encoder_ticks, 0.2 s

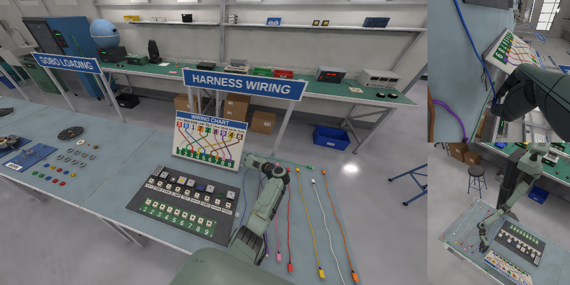R joints 105 33 64 61 -68 -136, 67 -750 863, 9 -83 -55, 100 6 8, 3, tips 19 39 149, 21 69 150, 8 54 77, -14 51 68. Torso joints 592. Base. Head -68 42. Camera 60 -78 1579, 27 -69 -67, -93 -37 0
3244,2427,2779,2744,1276,505,3,19,39,149,21,69,150,8,54,77,-14,51,68,592,0,0,2048,1269,2527

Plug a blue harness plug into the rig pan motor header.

3237,2404,2897,2663,1236,697,0,21,54,145,23,57,146,8,54,76,-14,52,68,592,0,0,2048,1270,2527
